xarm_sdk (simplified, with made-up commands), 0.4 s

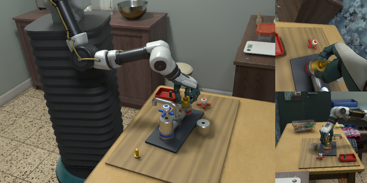R 522 -301 88, 0 -2 -100, 93 37 -1, 28, tips 15 24 124, 24 67 125, 5 67 125, -10 42 56, -22 42 51. Base. Camera 512 -1253 682, -16 85 -50, 99 15 -7
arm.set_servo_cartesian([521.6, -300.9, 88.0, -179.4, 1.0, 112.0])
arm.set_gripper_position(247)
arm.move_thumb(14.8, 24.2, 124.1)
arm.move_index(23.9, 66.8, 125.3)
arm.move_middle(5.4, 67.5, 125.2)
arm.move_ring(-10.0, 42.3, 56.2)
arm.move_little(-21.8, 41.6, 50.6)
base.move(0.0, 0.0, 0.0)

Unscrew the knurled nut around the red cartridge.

arm.set_servo_cartesian([521.0, -302.1, 88.6, -179.7, 0.6, 160.1])
arm.set_gripper_position(114)
arm.move_thumb(17.3, 60.1, 110.2)
arm.move_index(21.1, 48.0, 118.6)
arm.move_middle(5.9, 49.9, 118.0)
arm.move_ring(-10.4, 41.7, 56.8)
arm.move_little(-21.5, 41.7, 50.4)
base.move(-0.1, -0.2, 0.0)
